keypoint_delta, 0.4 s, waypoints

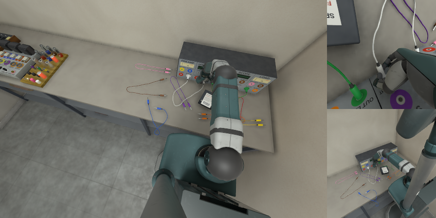R 358 887 661, 64 72 28, -76 64 7, 4, tips 20 33 106, 19 59 108, 6 46 62. Base. Camera 1778, 0 91 41, 100 0 0

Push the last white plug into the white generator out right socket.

R496500489504496499497502500t500498500i500501500m500500500 B500500500
